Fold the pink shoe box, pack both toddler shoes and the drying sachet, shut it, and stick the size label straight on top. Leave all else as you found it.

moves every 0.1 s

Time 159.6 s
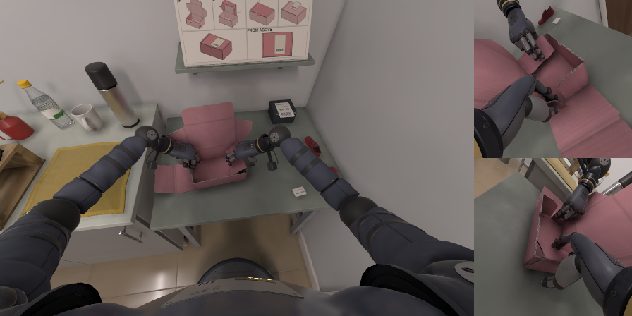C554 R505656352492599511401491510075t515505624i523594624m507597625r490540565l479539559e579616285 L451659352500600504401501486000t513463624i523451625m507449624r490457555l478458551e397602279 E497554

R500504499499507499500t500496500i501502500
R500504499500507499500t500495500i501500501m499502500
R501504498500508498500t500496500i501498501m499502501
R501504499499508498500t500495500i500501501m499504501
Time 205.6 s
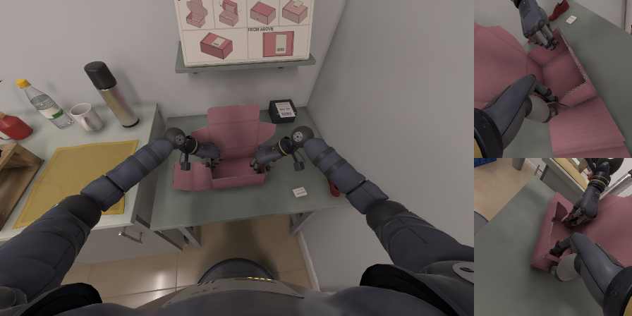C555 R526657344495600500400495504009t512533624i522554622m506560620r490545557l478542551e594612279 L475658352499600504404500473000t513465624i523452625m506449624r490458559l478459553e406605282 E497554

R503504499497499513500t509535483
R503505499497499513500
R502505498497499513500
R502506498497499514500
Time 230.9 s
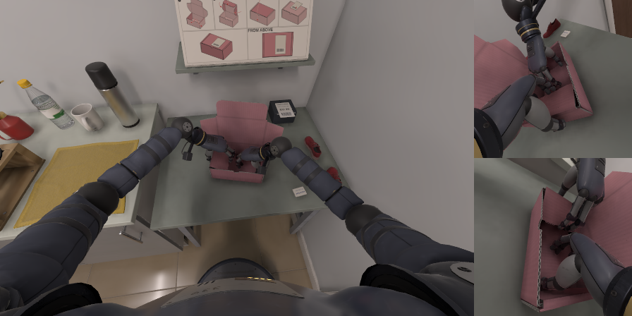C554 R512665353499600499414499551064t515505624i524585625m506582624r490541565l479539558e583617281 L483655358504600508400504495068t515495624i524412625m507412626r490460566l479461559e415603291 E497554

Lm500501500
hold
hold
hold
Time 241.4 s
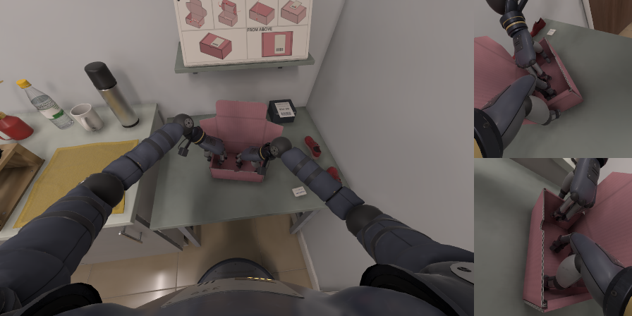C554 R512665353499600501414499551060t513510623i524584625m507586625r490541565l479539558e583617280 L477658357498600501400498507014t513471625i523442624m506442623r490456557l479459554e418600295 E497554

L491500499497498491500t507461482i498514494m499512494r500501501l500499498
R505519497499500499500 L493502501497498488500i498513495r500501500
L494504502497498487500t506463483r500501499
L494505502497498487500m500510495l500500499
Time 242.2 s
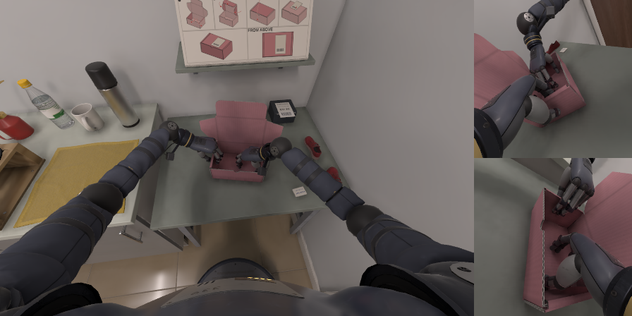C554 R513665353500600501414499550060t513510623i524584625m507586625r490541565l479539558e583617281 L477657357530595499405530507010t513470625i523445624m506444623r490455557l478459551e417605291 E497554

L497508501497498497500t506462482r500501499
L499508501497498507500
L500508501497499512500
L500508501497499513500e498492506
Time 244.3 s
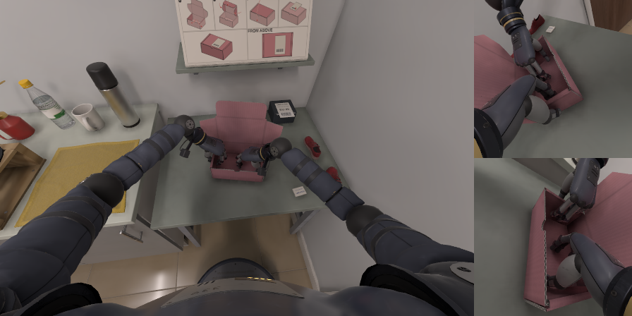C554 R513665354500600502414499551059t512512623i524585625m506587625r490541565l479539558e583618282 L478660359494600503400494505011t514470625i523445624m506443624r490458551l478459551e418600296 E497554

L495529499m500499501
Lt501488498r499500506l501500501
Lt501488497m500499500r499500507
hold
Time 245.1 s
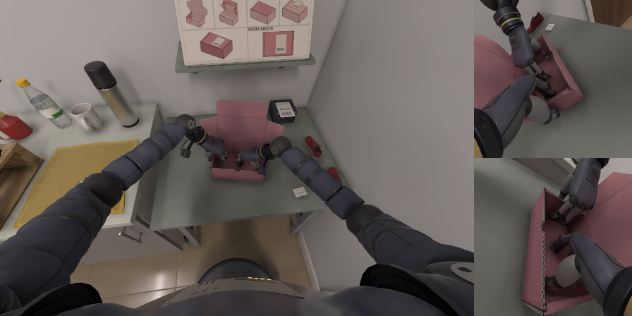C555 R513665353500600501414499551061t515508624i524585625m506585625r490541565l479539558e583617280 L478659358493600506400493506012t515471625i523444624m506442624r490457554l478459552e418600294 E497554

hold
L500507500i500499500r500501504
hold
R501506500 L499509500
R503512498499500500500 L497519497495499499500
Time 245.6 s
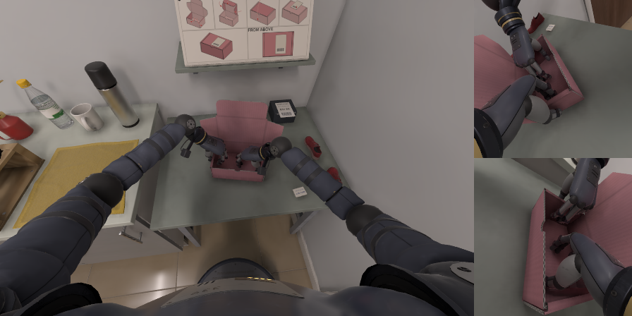C554 R513665353500600502414499551061t514508624i524585625m506585625r490541565l479539558e583617280 L478659358493600505400493506013t515471625i523443624m506442624r490457554l479459553e418600294 E497554

R504518496498500500500 L494527495493498500500
R504519496 L493528494493498501500
L493528495
hold
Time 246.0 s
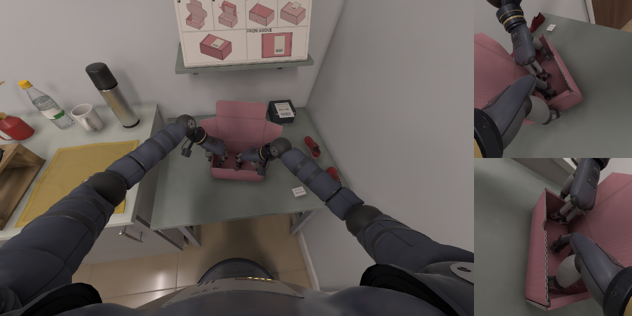C554 R512666354499600502414499551059t513511623i524585625m506587625r490541565l479539558e583618281 L478660359493600503400493505015t514473625i523443624m506442624r490458553l478460553e419600296 E497554

L492527495
hold
hold
hold
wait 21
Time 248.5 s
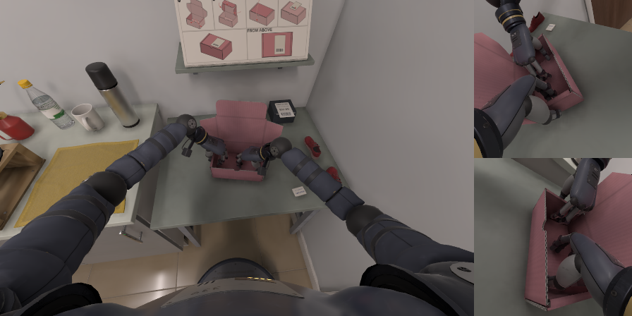C554 R513665353500600502414499551059t513511623i524585625m506587625r490541565l479539558e583617281 L478660359493600503400493505015t514473625i523443624m506442624r490458552l478460553e420600296 E497554

hold
hold
hold
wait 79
R502499498 L492522496495499497500
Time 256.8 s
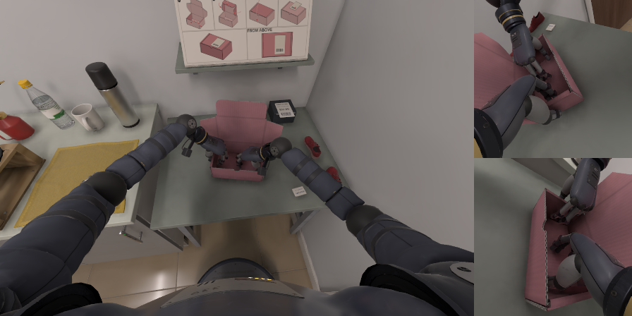C554 R513665353500600502414499551059t513511623i524585625m506587625r490541565l479539558e583617281 L478660359493600503400493505015t514473625i523443624m506442624r490458552l478460553e420600296 E497554

R502479499 L491516496495499496500t502479494i499504499m500504499r500500507l500500501
R500460502t501498501i500501500r500500501l500500501 L492511497495498496500t504467488i498510496m500509496
R501452502 L495506497495498495500t505460482i497514494m499513494r500500505l500499500
R503452501t500496500 L497500499496498495500t505465483l500499498
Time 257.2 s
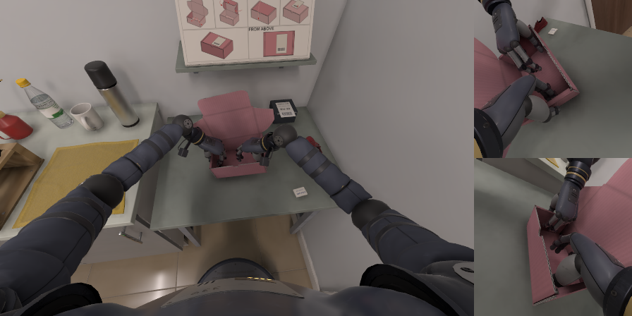C555 R513648351500600500414500551058t516512625i524586625m506585625r490541565l479539559e587614282 L478659356499600499400499505004t515463624i522444624m505444623r490457556l478459553e418601293 E497554

R507454501500501500500t500492499i500503500m500503500 L496495500498498497500i498516493m499513493r500500501
R514470502499508501500t500492499 L497496496499495498500
R523489503498514500500t499489499 L494501490499492500500l501500499
R528497504497517500500t497485499 L491503488499491501500t502467484m501512494
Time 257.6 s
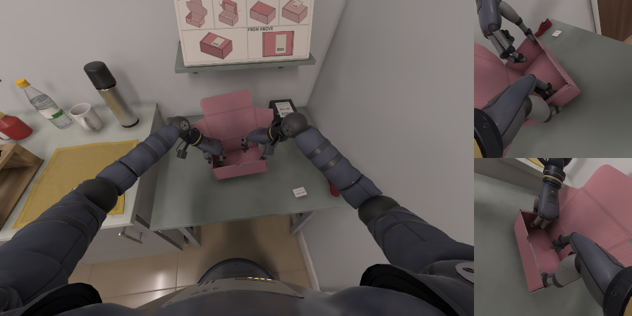C555 R518638352500600499420500560059t518514625i524588625m506588625r490541566l479539559e590611283 L478657354500600498400500499003t517464624i525445624m504446622r490456556l478459552e415602290 E497554

R529499505497518501500t496484499 L493502488499491500500
R530501505497518500500t493480499 L493503488499490500500
R532500505497518499500t488475498 L491504488499490500500e481503485
R534499506497518498500t485470498 L489505488499490500500t502467483i495515494m499511494
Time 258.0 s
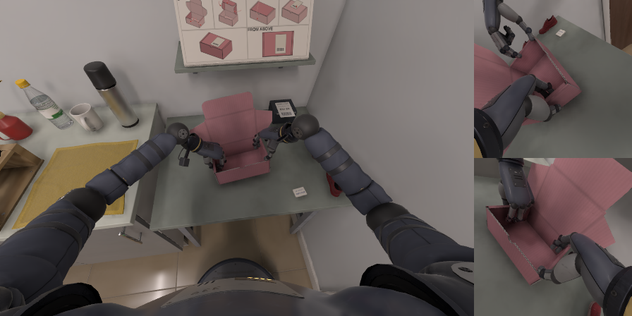C555 R530638354497600495443503582064t521509625i524588625m506588625r490541566l479539559e593612279 L477657348499600499401499486003t518463624i525444625m506446623r490456555l478459551e408604285 E497554

R535499506497517498500t481465497 L487506489499490500500t501475489i496512495m499509495r500501500
R526499504497517500500t496499499 L498503491t501490497i499503499m500503499r500500501
R526500505497518500500t502511502 Lt501500500i501499500m501499501
R526501505498518500500t503513502 L499502500499499499500t501501500i501498500m501497501
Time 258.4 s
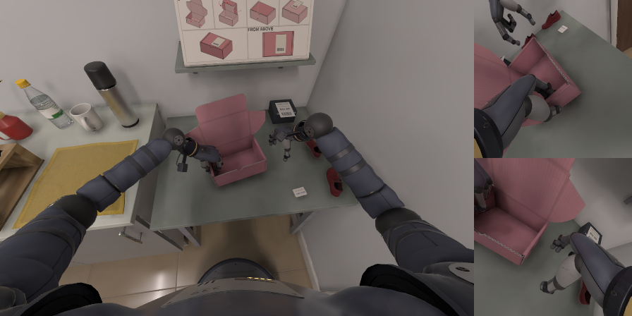C555 R541637356495600492464506593075t512498623i524588625m506588625r490541566l479539559e598612276 L475657345500600499402500479006t518465625i525443625m506445624r490456555l478459551e404604281 E497554

R526501505498517500500t503508501 L499501500t500502499i501496500m500496500r500500501
R526500505498517500500 Lt500503499i501496500m500495500
R525500504497518500500 Lt498512499i500488500m500487500r500503503l500500503
R525500504497518500500 L500501500t498514500i499487500m500486501r500502506l500501503
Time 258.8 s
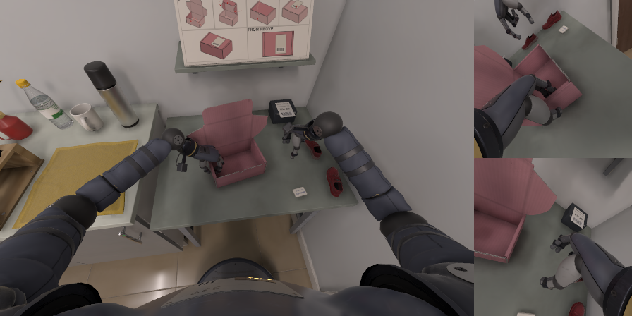C555 R554637358491599490494510599068t515505624i524588625m506588625r490541566l479539559e600612273 L475657345501600498402500479024t517473624i526433625m506434624r490458557l478459553e404604281 E497554

R526500505498518500500 L500498500t498503500i498497500m500496501l501502506
R526500505498518500500 L500481500t498506500i499494500m500494501r500501505
R526500505497517500500 L499463501t499504500i499496500r500502506l500500503
R525499504497517500500 L497458500500498499500t499513500i500487500m500487500l500500502
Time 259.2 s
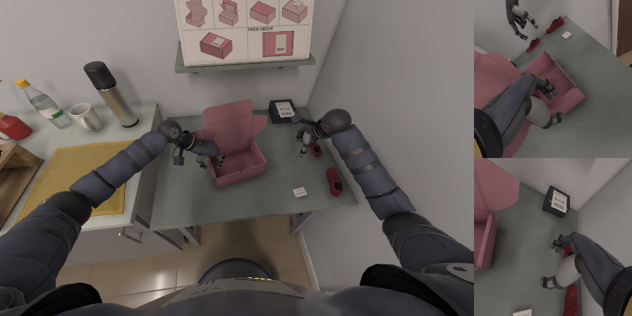C555 R565637360488599489520514597068t515505624i524588625m506588625r490541566l479539559e601611273 L475646345501600498402500478040t515481624i524425625m506426625r490460565l478460558e402602282 E497554

R524499505498518500500 L494464498501495499500t500518500i500482500m500482500r500500502
R521500505498518500500 L488475496501490498500t500523500i500477500m500476500r500499501
R519501506497518500500 L483486493502486498500t500521500i499480500m500477500l500500501
R517501508497517500500 L480492492502484497500t500516499
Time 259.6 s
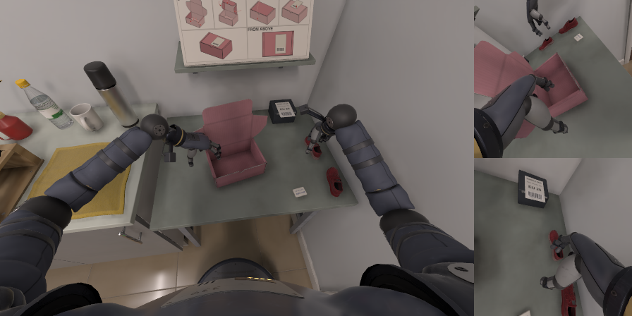C555 R574637363484598489546518587067t515505624i524588625m506588625r490541566l479539559e600611274 L469637343503600501408504462095t515508624i524398625m506398626r490460566l478461559e394599278 E497554

R515501509498517500500 L479493492503484497500i500494499
R513501509498518500500 L479494492503484497500
R512502510498518500500 L480494492503483497500m500499500
R511502511498518500500 L480494491502483497500
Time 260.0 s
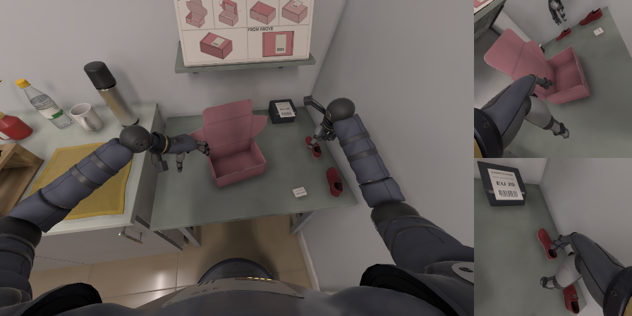C555 R580638367480598490568521571067t515505624i524588625m506588625r490541566l479539559e596610279 L460634340507599507421510440096t515512623i524394624m506394625r490460566l478461560e385598267 E497554

R510502510497518500500 L480494491502484497500
R510502510497517500500 L480494492503484498500
R510502510498517500500 L480494492503483498500
R511502510498518500500 L480493492503483497500
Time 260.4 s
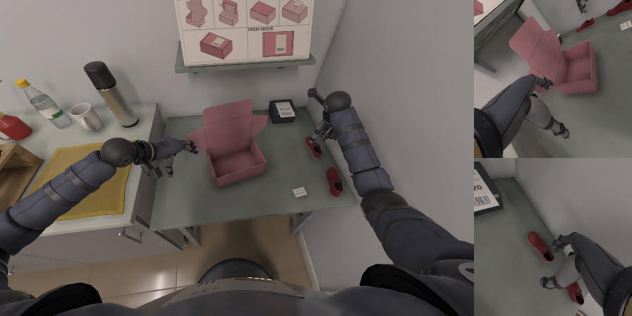C555 R585639372477597492584524549067t515505624i524588625m506588625r490541566l479539559e591608286 L451631337509599514439516422096t515513623i524394624m506394625r490460566l478461560e378595255 E497554

R511502510498518500500 L480493491502484497500
R510502510498518500500 L481494491502484498500
R510502511498517500500 L481495492503483498500
R511502511497517500500 L480494492503483497500
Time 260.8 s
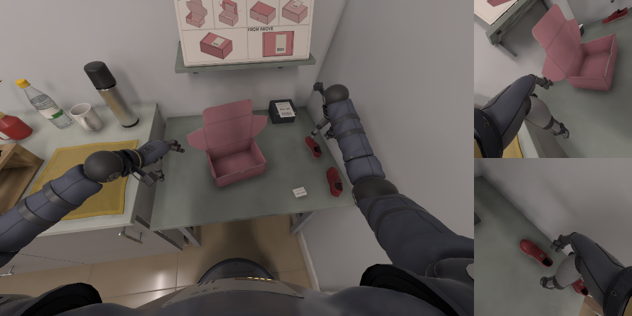C555 R589639376475597495593525527067t515505624i524588625m506588625r490541566l479539559e586605293 L443628334509598519458521412096t515513623i524394624m506394625r490460566l478461560e373593245 E497554

R511502509498517500500 L481494492502485497500e492491481
R506501505499510500500 L489496495501491499500e496494490
Le499499498
hold
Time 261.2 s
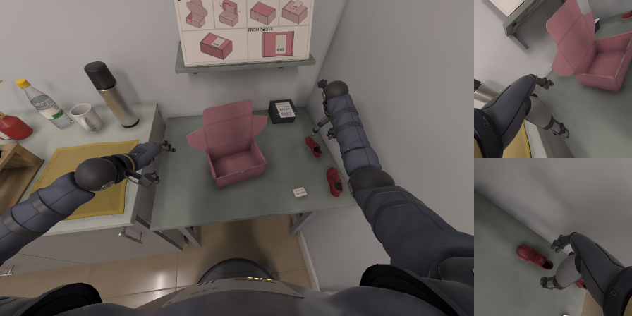C555 R592640379474596497596526511067t515505624i524588625m506588625r490541566l479539559e583601297 L438626332508597523472524407096t515513623i524394624m506394625r490460566l478461560e371591240 E497554

hold
L500500500
R500500500
L500499499
R500500500500501500500 L500498498
L499499498
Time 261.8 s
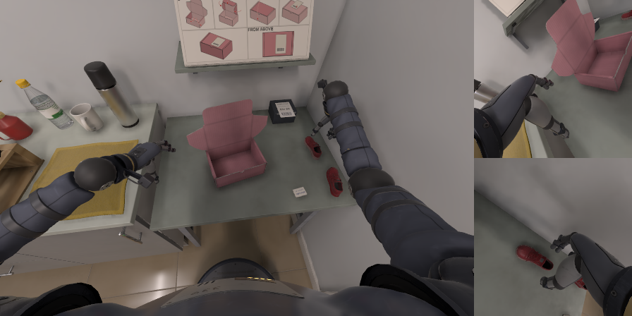C555 R592640378474597497596526511067t515505624i524588625m506588625r490541566l479539559e583601297 L438626331508597522472524407096t515513623i524394624m506394625r490460566l478461560e371590240 E497554

R500500500500500500500
L500500499
hold
hold
R501511500
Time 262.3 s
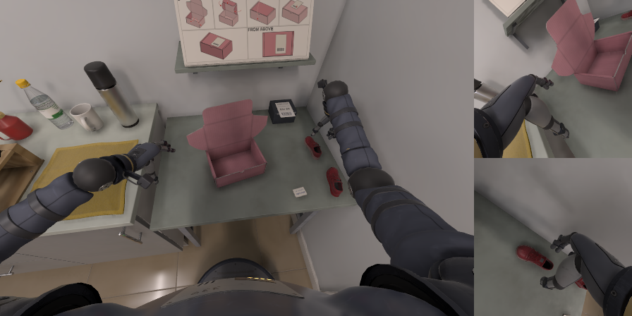C555 R592640379474597497596526511067t515505624i524588625m506588625r490541566l479539559e583601297 L438626331508597522472524407096t515513623i524394624m506394625r490460566l478461560e371590240 E497554

R501528501
R501537501
R501536501
R501531501
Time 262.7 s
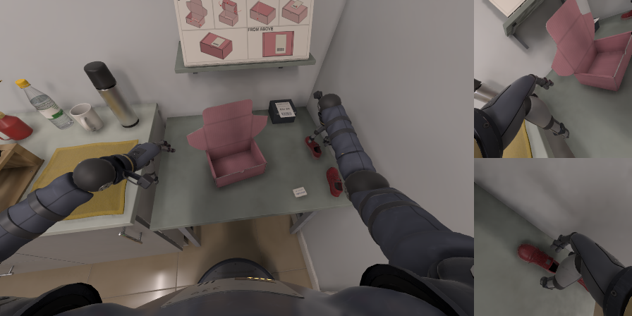C555 R592654379474597496596526511067t515505624i524588625m506588625r490541566l479539559e581603296 L438626331508597522472524407096t515513623i524394624m506394625r490460566l478461560e371590240 E497554

R501525500
R500515500
hold
hold
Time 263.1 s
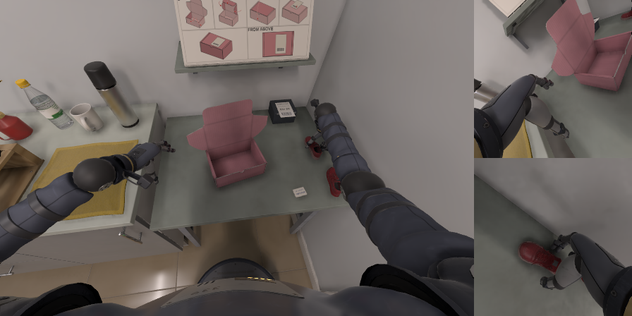C555 R592661379474597497596526511067t515505624i524588625m506588625r490541566l479539559e579604297 L438626331508597522472524407096t515513623i524394624m506394625r490460566l478461560e371590240 E497554

Rt500502500i500498500m500498500
Rt500510500i500489500m500490500
Rt500512500i500488500m500488500
Rt500512500i500488500m500488500
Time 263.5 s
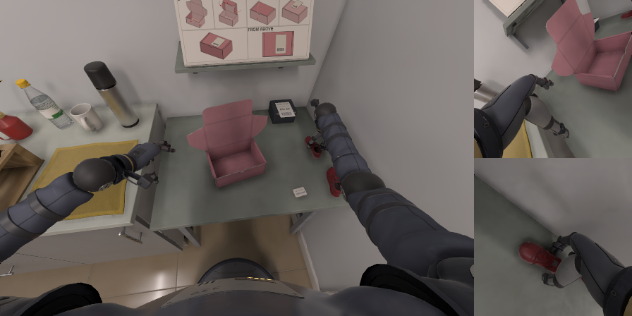C555 R592661379474597497596526511047t515515624i524578625m506578626r490541566l479539559e579604297 L438626331508597522472524407096t515513623i524394624m506394625r490460566l478461560e371590240 E497554

Rt500510500i500488500m500488500
Rt500509500i500488500m500488500
Rt500509500i500488500m500487500
Rt500504499i499498499m500498499
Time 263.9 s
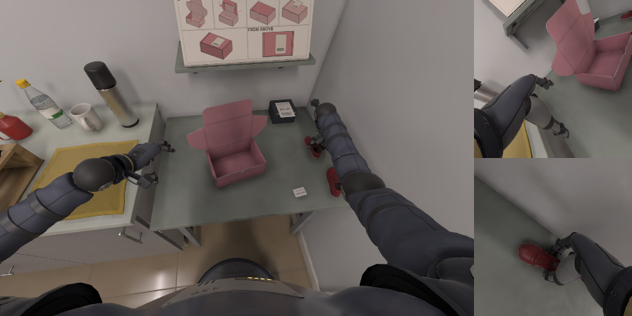C555 R592661379474597497596526511032t515520625i524567626m506567627r490541566l479539559e579604297 L438626331508597522472524407096t515513623i524394624m506394625r490460566l478461560e371590240 E497554

Rt501514497i499496498m500497497r500500498l500500498
Rt502524493i498493497m500493495r500500497l501500497
Ri499491498m500491496
Rt502523494i499487497m500487496r500500497l501501498
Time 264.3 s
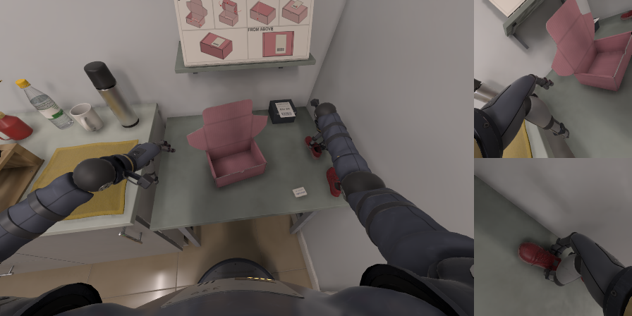C555 R592661379474597497596526511030t515524624i524569626m507569625r490541563l479539556e579604297 L438626331508597522472524407096t515513623i524394624m506394625r490460566l478461560e371590240 E497554

Rm499487496r500500497l500500498
Rt502521494l500500498
Rt502518495i498489497m499490496r500500497l500500498
Rt502515497i499491498m500491497l500501498
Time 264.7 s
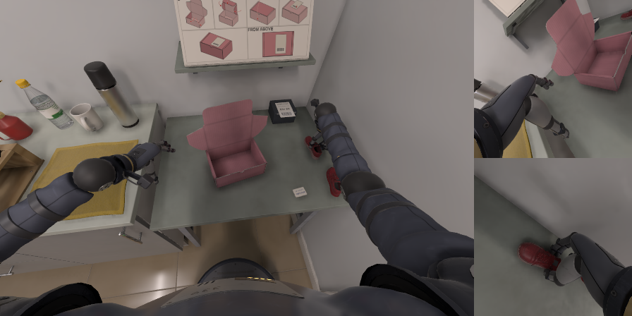C555 R592661379474597497596526511030t515523624i524568626m506568626r491540559l479540554e579604297 L438626331508597522472524407096t515513623i524394624m506394625r490460566l478461560e371590240 E497554

Rr499501497l500501498
Rl500501498
hold
Rt501517496r500501499l500501499
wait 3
R500500499
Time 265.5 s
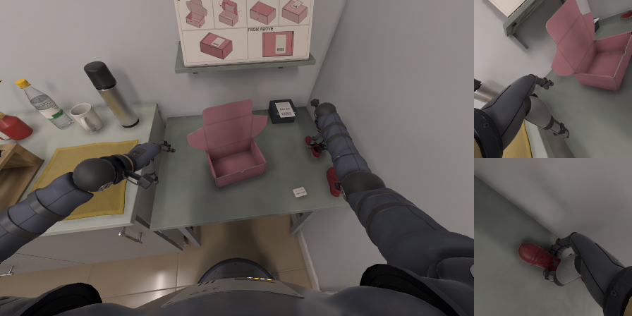C555 R592661379474597497596526511030t516522624i524568626m507568626r490542556l478542551e579604297 L438626331508597522472524407096t515513623i524394624m506394625r490460566l478461560e371590240 E497554

R500499498
R501498497
R501498497
hold
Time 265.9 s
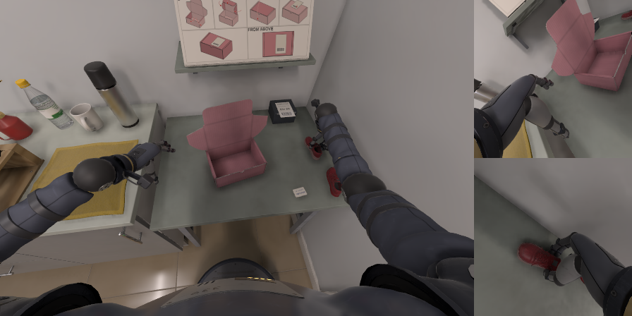C555 R592661378474597497596526511030t516522624i524568626m507568626r490542556l478542551e580605295 L438626331508597522472524407096t515513623i524394624m506394625r490460566l478461560e371590240 E497554

hold
hold
R500481500
R498463500500499500500e510495500
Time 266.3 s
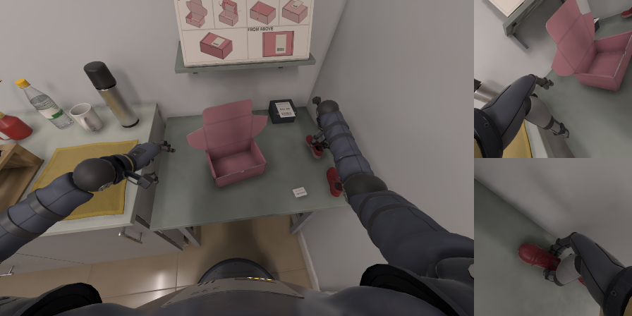C555 R592655378474597497596526511030t516522624i524568626m507568626r490542556l478542551e580605295 L438626331508597522472524407096t515513623i524394624m506394625r490460566l478461560e371590239 E497554

R492460498500495500500t501518496r500501499
R484467495500491500500t502520495i498490497m499490496
R476474492500486500500t502522494i498488497m499489496
R470479491499483500500t502523494
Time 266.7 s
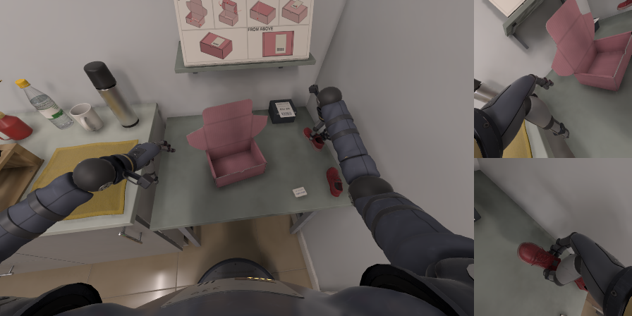C555 R584641375476597493593525527029t516523624i523568626m506568625r490543556l478542551e584605294 L438626331508597522472524407096t515513623i524394624m506394625r490460566l478461560e371590240 E497554

R468484490499482500500
R467487490500481501500
R467492490500481501500
R468495491500482500500
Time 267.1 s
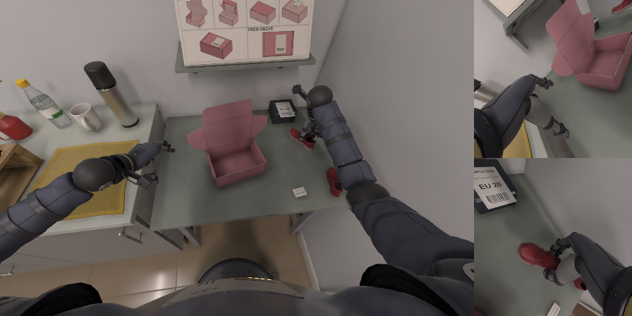C555 R570636371479597486582525552029t516523624i523568626m506568626r490543556l478542551e583608291 L438626331508597522472524407096t515513623i524394624m506394625r490460566l478461560e371590240 E497554

R467498490499482500500
R467499490499481501500
R467499490500481501500e498503497
R467500490500482500500
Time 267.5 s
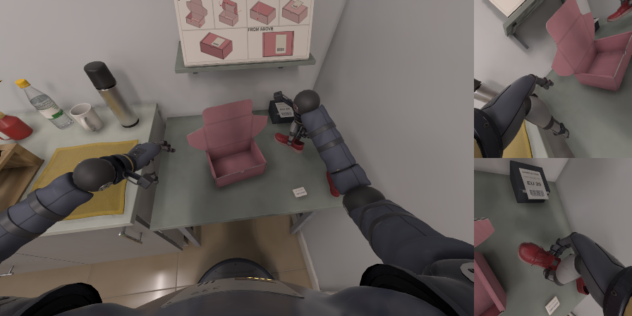C555 R555636366484597480564526573029t516523624i523568626m506568626r490543556l478542551e581610289 L438626331508597522472524407096t515513623i524394624m506394625r490460566l478461560e371590240 E497554

R467500490500482500500
R467500490500481501500
R467500490500481501500
R467500490500482501500
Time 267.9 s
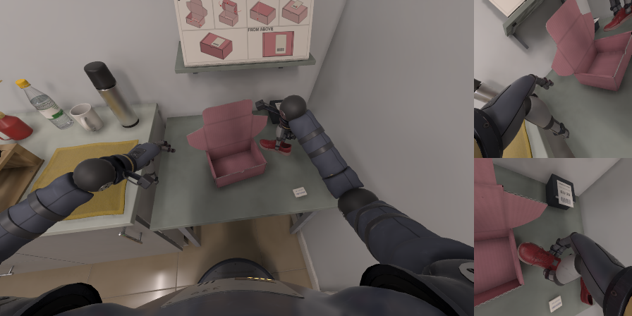C555 R540636362490597476540526588029t516523624i523568626m506568626r490543556l478542551e579612289 L438626331508597522472524407096t515513623i524394624m506394625r490460566l478461560e371590240 E497554

R467499490500482500500
R468499490500482500500
R467499490500482501500
R467500490500482501500
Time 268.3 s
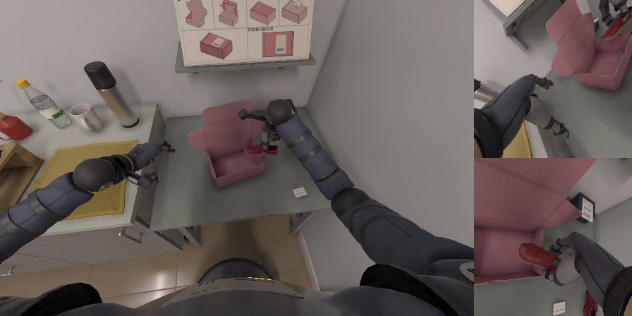C555 R526636357496597474514526595029t516523624i523568626m506568626r490543556l478542551e574613289 L438626331508597522472524407096t515513623i524394624m506394625r490460566l478461560e371590240 E497554

R467500490500482500500
R467499489500481500500
R467499489500481500500
R467500489500482501500e490497506
